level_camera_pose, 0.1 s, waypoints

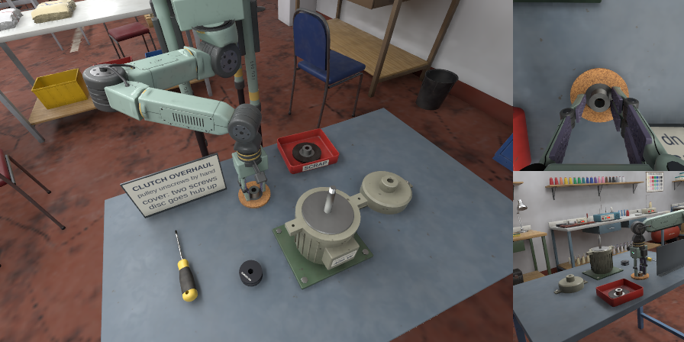R -53 600 474, 0 100 0, -93 0 -37, 42. Base. Camera 628, -6 74 67, 100 8 0
R487650369500600500407500463042 B500500500

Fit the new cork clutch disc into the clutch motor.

R487650369500600500407500462022
